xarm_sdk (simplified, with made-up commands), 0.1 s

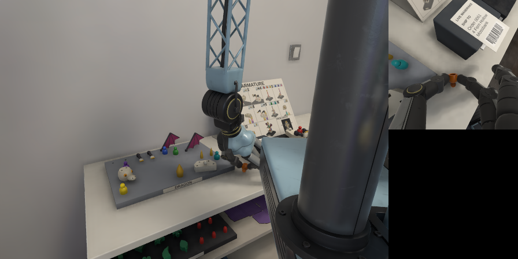R 442 246 40, 44 -26 -86, -35 -93 10, 15, tips 0 -21 176, 30 95 176, 0 18 178, -30 99 175. Camera -233 291 409, 93 17 -34, 17 -98 -4
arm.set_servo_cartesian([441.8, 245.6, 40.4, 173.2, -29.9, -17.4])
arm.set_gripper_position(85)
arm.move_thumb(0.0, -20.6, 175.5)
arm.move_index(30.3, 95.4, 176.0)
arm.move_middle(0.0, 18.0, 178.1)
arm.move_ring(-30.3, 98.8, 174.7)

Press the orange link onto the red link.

arm.set_servo_cartesian([441.9, 245.9, 50.3, 173.2, -29.9, -17.4])
arm.set_gripper_position(2)
arm.move_thumb(0.0, -15.3, 174.5)
arm.move_index(30.3, 96.6, 175.1)
arm.move_middle(0.0, 9.6, 174.8)
arm.move_ring(-30.3, 97.5, 175.1)
